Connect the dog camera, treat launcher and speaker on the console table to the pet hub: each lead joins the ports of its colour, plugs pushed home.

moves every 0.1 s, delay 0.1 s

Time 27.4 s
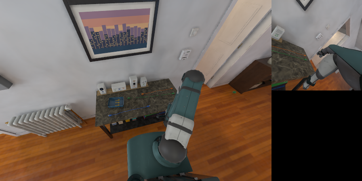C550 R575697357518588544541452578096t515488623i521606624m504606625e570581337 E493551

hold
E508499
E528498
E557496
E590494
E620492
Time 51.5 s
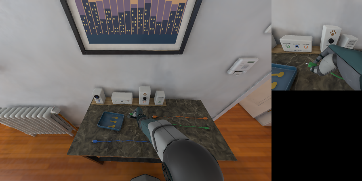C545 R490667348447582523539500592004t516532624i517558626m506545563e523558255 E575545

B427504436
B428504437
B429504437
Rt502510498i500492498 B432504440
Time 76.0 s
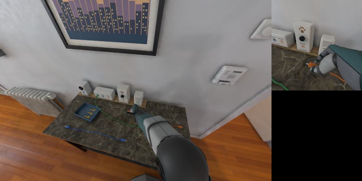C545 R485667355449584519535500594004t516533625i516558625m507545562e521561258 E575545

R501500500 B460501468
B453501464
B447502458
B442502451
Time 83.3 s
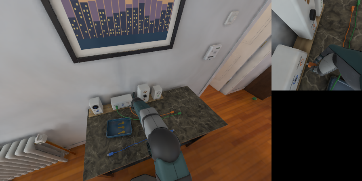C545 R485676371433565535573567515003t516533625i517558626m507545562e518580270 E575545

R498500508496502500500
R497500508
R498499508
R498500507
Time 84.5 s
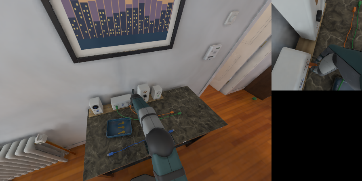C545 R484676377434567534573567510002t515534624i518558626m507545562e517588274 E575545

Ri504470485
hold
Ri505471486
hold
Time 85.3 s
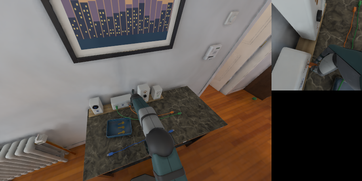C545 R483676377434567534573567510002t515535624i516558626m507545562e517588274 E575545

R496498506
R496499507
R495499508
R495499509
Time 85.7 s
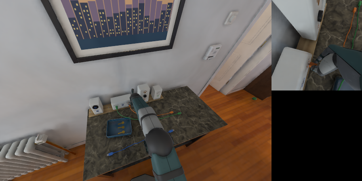C545 R483676378434567533573567509001t516535623i516558626m507545562e517590275 E575545

R495500508
R496500506t508529487
hold
R497500504
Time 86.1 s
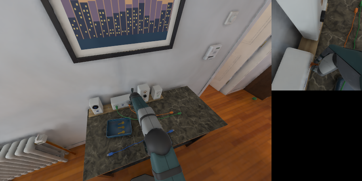C545 R482675380434567533573567509001t516536623i516559626m507545562e516592275 E575545

hold
hold
R498499502
R500499500
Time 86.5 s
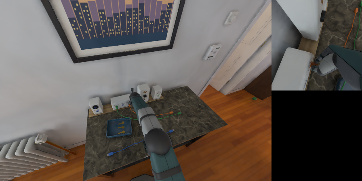C545 R482676380434567534573567509001t516536623i516558626m507545562e516592275 E575545

R500500498
R501500498
R501499498
hold
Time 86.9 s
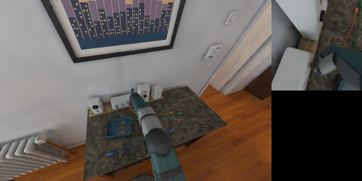C545 R482676379434567534573567510002t517535624i516558626m507545562e517591275 E575545

hold
hold
Rt503517494i504481492
Rt500502500i500498500
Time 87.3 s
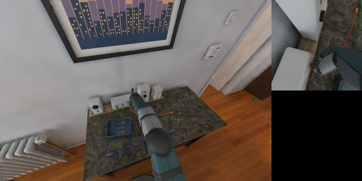C545 R482676379434567534573567510002t518535624i516558626m507545562e517591274 E575545

Rt500498500i499502500
Rt500496500i498503500
Rt500492500i499509499m500500502
R500500499t499492500i499509499m500500504
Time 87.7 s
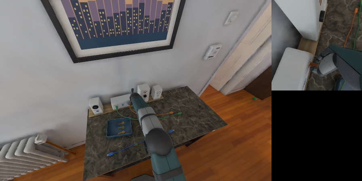C545 R482675379434567534573567510007t518531624i516561626m507545562e517590274 E575545

Rt498496500i499505499m500498508
Rm500499504
R503497498t499497500i500503500m500498505
R509490495500501500500t499497500m500499504
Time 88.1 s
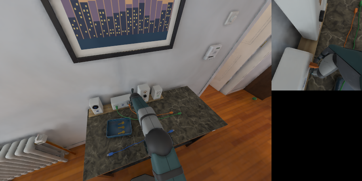C545 R483676378434567534573567510015t516526624i515568625m507544569e517590274 E575545

R514485492
R515484489502499499500m499500502
R513486488503496499500m499501502
R508490489504494498500
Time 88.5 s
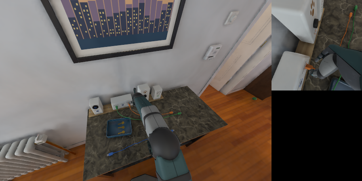C545 R488670375434567535574567512019t515523624i515571625m506543573e519582272 E575545

R504493489505492497500
R502494487507489496500
R503493485508487495500
R503492484509486495500
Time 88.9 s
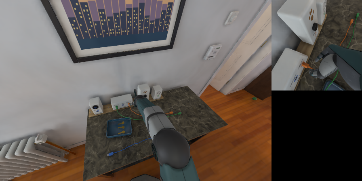C545 R490667370432567532574562527020t515523624i515572625m506543574e521573267 E575545

R502492484510486494500
R502492483510486494500
R502492483509486493500
R502492483509486493500
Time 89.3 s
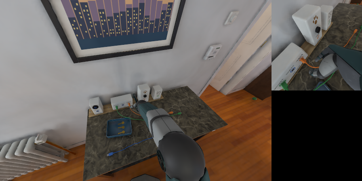C545 R491664363432568527570550550020t515523624i515572625m506543574e523565262 E575545

R502492484510486492500
R501492483510487492500
R501492483510487492500
R501492483510487492500
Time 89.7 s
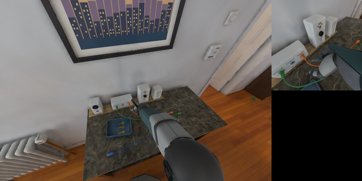C545 R492660356435572524563534569020t515523624i515572625m506543574e524558256 E575545

R501492484510488491500
R501492483510488491500
R500492483510488491500
R500492483510489491500
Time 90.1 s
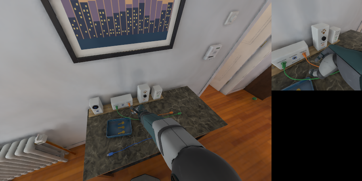C545 R493657348441577524551512585020t515523624i515572625m506543574e525552249 E575545

R500493484509490491500
R500493486509491492500
R500495490506493494500
R500498495503497497500
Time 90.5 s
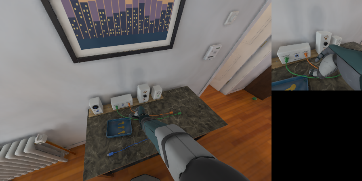C545 R494654343446580527541497591020t515523624i515572625m506543574e526549246 E575545

hold
R499500499500500500500
hold
B497500497
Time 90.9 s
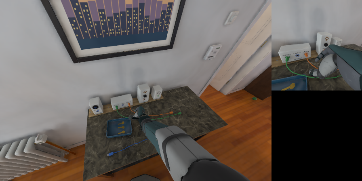C545 R493654342447581527540495592020t515523624i515572625m506543574e526548245 E575545

B487500487
B472501470
R499500500 B458502449
R501500500 B447504436
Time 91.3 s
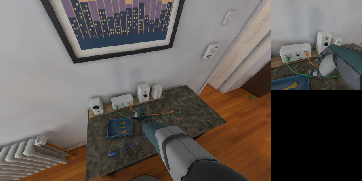C545 R494654342447581527540495592020t515523624i515572625m506543574e526549245 E575545

B441505431
R500500500 B440505431
B445505437
B454504448
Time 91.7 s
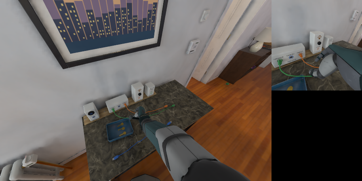C545 R494654342447581527540495592020t515523624i515572625m506543574e528549246 E575545

B467503464
R500500500 B483502482
hold
R500500500
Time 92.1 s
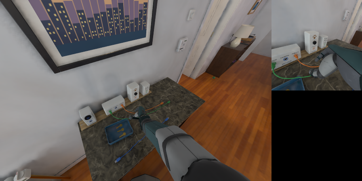C545 R494654342447581527540495592020t515523624i515572625m506543574e527549245 E575545

hold
hold
hold
hold
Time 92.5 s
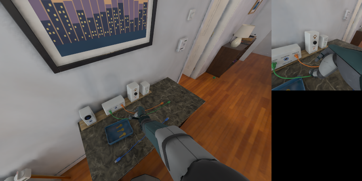C545 R493654342447581527540495592020t515523624i515572625m506543574e526549245 E575545

hold
R507502506501498496500 B500500500
R516505512502496491500
R523508517502494487500
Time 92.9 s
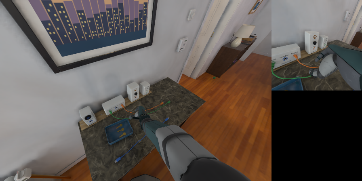C545 R495655344450582527538493592020t515523624i515572625m506543574e526549245 E575545

R527509520502493484500
R529510521502492483500
R530510522503492483500
R530510522502492483500
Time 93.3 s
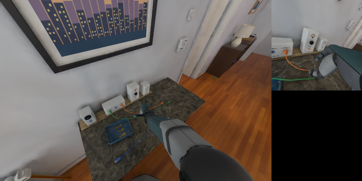C545 R508660353469592525523482596020t515523624i515572625m506543574e530554252 E575545

R530510522502492483500
R530510521501492483500
R529510521501491484500
R529510521501491484500
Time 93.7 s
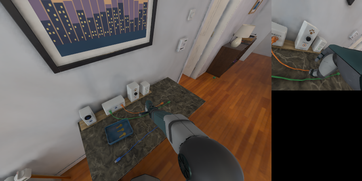C545 R519664361486596524508477597020t515523624i515572625m506543574e532558257 E575545

R529510521501491484500
R529510521500491484500
R528510521500491484500
R529510521500490484500
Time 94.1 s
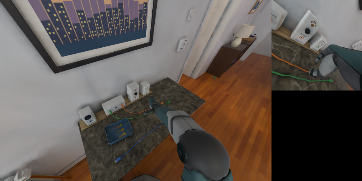C545 R533669371508597524488477597020t515523624i515572625m506543574e537567264 E575545

R528511520500490484500
R528511520500490484500
R528511520499490484500
R528510520499490484500
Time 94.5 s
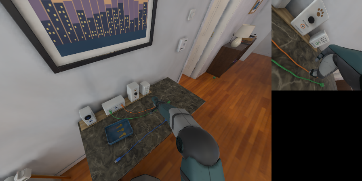C545 R543673379525594525471482594020t515523624i515572625m506543574e540573269 E575545

R528510520499490484500
R528511520499490485500
R528511519499490485500
R524510517499491487500
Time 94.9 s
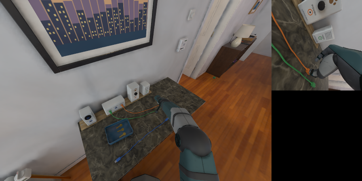C545 R557677389543585528453494588020t515523624i515572625m506543574e544586275 E575545

R519507513499493489500
R511504507500496494500
R505501503
hold
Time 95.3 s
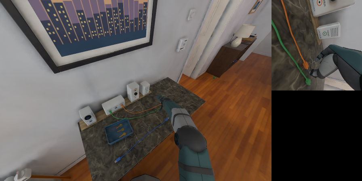C545 R562679393550581531447500585020t515523624i515572625m506543574e546591277 E575545

R500500499500500500500
hold
hold
hold
R499508500499501501500t500504500i500495500
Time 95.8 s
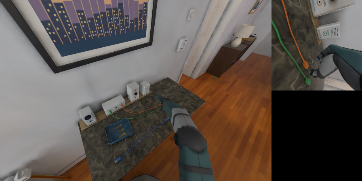C545 R563679393550581531447500585020t515523624i515572625m506543574e546591277 E575545

R499516499499502503500
R499519499t499500500i500499500
R499515499500501501500t500505499i500495499m500500499
R499512499t500502500i500498500m501500500
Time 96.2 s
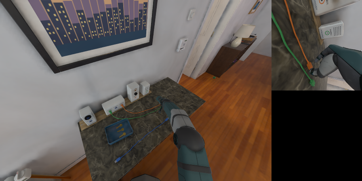C545 R562685392548583529449500586016t515525624i515569625m506543574e546596278 E575545

R500510500t501505499i501493499m500500499
R500506500t501511498i502488497m500500497
Rt500501500i500497499m500500501
Rt499496501i498506501
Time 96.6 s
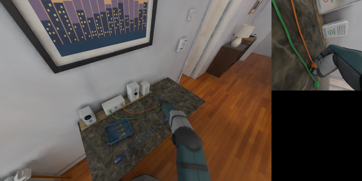C545 R562689392548583529449500586006t516531623i516561624m506543573e546597279 E575545

Rt500501500i499500500m500500501
Rt501509498i501491498m500500497
Rt502516495i503483495
Rt501514495m500500497
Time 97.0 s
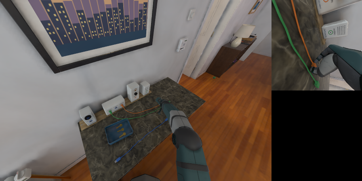C545 R562689392548583529449500586004t516533623i516560624m506543573e546597279 E575545

Rt501514496i502487496m500500497
Rm500500497
Ri502486495m500500497
Rt501515495i502485494m500500497
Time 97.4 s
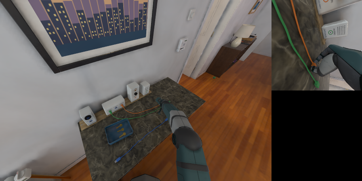C545 R562689392548583529449500586002t516534623i516559624m507543568e546597279 E575545

hold
Ri502485495m500500497
hold
R500494500
R500483500t502515495m500501498
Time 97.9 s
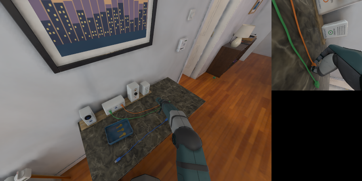C545 R562688392548583529449500586002t515534623i516559625m507544564e546597279 E575545

R498473498
R494470494500499500500
R488475486
R481481478499498500500
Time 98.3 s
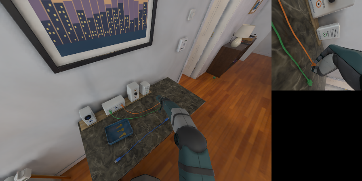C545 R560679391548583529448500586002t515534623i516559625m507545563e546590277 E575545

R475485472499497500500
R470487468500496500500
R469488467500495500500
R469487466499495500500
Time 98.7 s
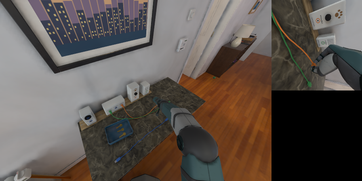C545 R549672379546583532444499583002t515534623i516559625m507545563e542576270 E575545

R471488468499496500500
R473489471499496500500
R481492480499497500500
R490496491
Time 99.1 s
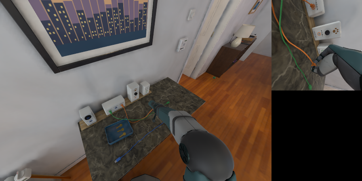C545 R538667366544583535439500579002t515534623i516559625m507545563e537564262 E575545

hold
hold
hold
R500500499 B503500503
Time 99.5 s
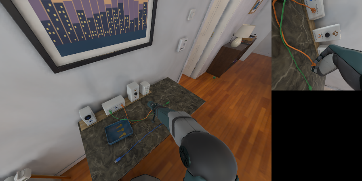C545 R537667365544583534438500579002t515534623i516559625m507545563e536562261 E575545

B513500514
B526501529
R501500501 B540502544
R500500501500500500500 B551502554
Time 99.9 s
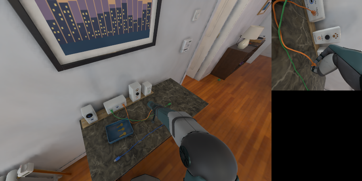C545 R537667365544583534438500579002t515534623i516558625m507545563e535562260 E575545

R499500500 B559503562
B563504569
B564504571
B561504566
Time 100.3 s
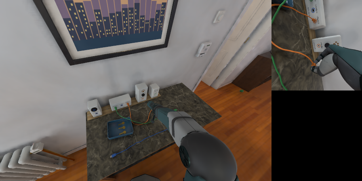C545 R536667365544583535438500578002t515534623i516559625m507545563e534562260 E575545

R500500500500500500500 B555503559
B546502550
B534501537
R500500500 B521501523
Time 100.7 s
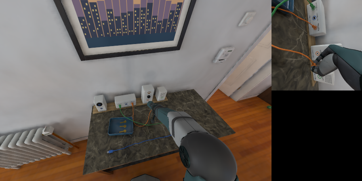C545 R536667365544583535438500578002t515534623i516558625m507545563e534562260 E575545

hold
R501499499
hold
hold
